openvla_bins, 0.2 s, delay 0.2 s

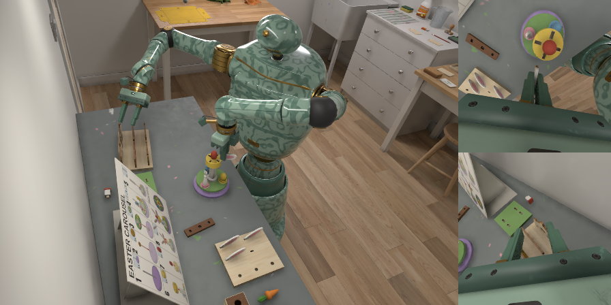R -402 -125 1313, -27 95 -12, -95 -26 16, 43. L -18 13 1197, -6 74 67, 52 -55 66, 4. Base. Camera 1023, 10 -73 -68

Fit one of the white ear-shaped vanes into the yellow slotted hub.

128 128 128 128 128 128 99 126 132 136 128 129 129 0 128 128 128
